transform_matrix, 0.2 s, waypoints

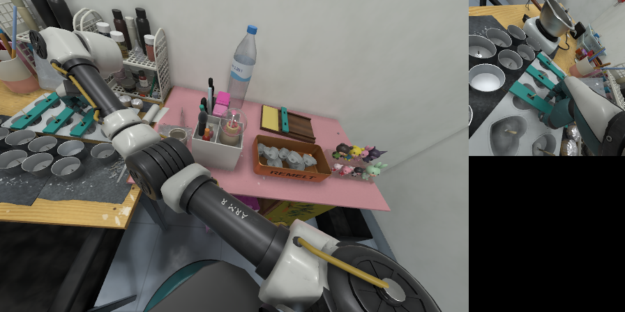R 776 11 28, 6 -5 -100, 58 81 0, 12, tips 15 28 124, 15 64 125, 7 44 64, -10 41 58, -22 41 52. Base. Head -38 36. Camera 231 -55 429, 39 -50 -78, -57 -79 22
matrix: -0.811 0.583 0.059 0.776 0.581 0.813 -0.047 0.011 -0.075 -0.004 -0.997 0.028; gripper: 0.012; thumb: 0.015 0.028 0.124; index: 0.015 0.064 0.125; middle: 0.007 0.044 0.064; ring: -0.010 0.041 0.058; little: -0.022 0.041 0.052
base: 0.000 0.000 0.000
head: -0.661 0.628

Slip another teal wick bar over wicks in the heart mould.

matrix: -0.811 0.583 0.059 0.777 0.581 0.813 -0.047 0.009 -0.075 -0.004 -0.997 0.029; gripper: 0.000; thumb: 0.016 0.034 0.122; index: 0.016 0.058 0.123; ring: -0.011 0.042 0.058; little: -0.021 0.040 0.052
